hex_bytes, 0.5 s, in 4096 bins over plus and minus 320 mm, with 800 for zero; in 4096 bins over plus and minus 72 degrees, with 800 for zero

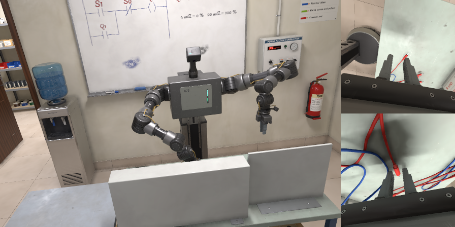R 112 934 1217, 48 87 8, -17 0 99, 21. L 507 749 1372, 0 100 0, 9 0 -100, 24. Base. Camera 960, -4 39 92, 100 9 0

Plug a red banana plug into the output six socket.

8168028287FC808804FFF800800800800800800C70800800800
